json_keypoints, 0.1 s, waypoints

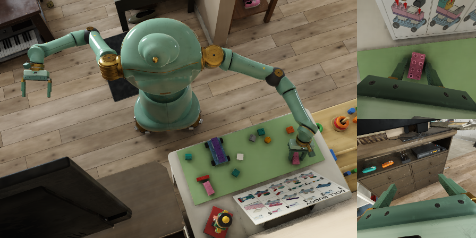R 182 -641 155, 93 -12 -36, -9 -99 10, 110. L 612 619 29, 41 -5 -91, -12 -99 0, 48. Base. Camera 937 5 1635, -35 3 -94, 11 99 -1
{"right": {"points": [71.0, -626.0, 198.0, 188.1, -576.2, 148.7, 176.3, -705.0, 161.7]}, "left": {"points": [562.9, 624.8, 138.3, 607.5, 585.2, 28.8, 615.9, 652.5, 28.9]}, "base": [0.0, 0.0, 0.000]}

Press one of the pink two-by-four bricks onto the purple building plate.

{"right": {"points": [71.7, -626.3, 198.2, 189.0, -576.7, 149.2, 177.0, -705.5, 162.3]}, "left": {"points": [563.0, 623.7, 138.1, 608.1, 585.2, 28.4, 615.9, 652.6, 28.9]}, "base": [0.2, -0.6, 0.000]}
